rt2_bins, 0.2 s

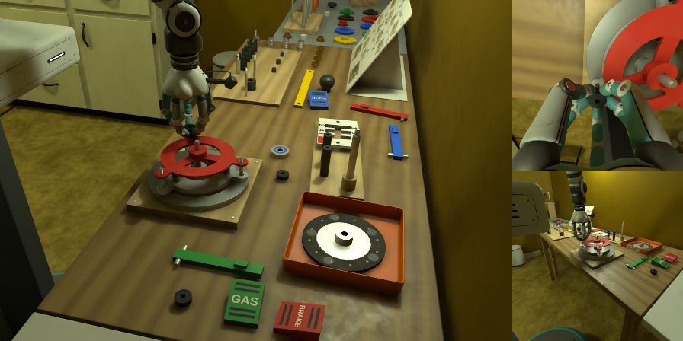R 407 230 103, 0 0 -100, -71 -70 0, 24, tips 0 -19 146, 18 -6 146, 12 16 146, -12 16 146, -19 -7 146. Camera 787 -616 613, -21 80 -56, 96 27 2

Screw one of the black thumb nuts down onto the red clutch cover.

0 128 128 128 128 129 127 240 128 127 129 129 127 129 129 129 129 128 129 129 126 128 129
